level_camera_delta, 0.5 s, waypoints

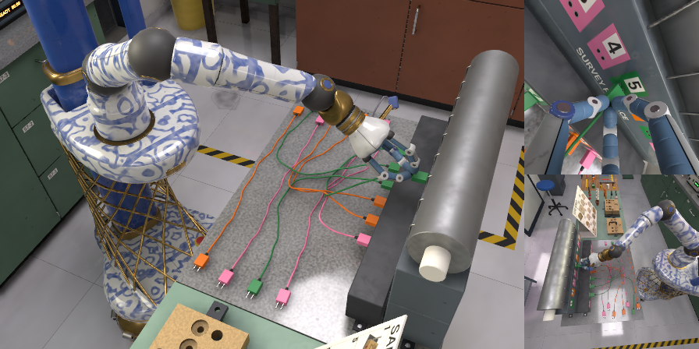R 259 790 735, 74 58 -35, -12 -40 -91, 4, tips 0 -12 145, 8 4 144, -9 2 143. Base. Camera 1754, -4 73 68, 100 6 0

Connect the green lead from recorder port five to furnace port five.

R513500492500500500496t500502499i497498499m503501500 B500500500
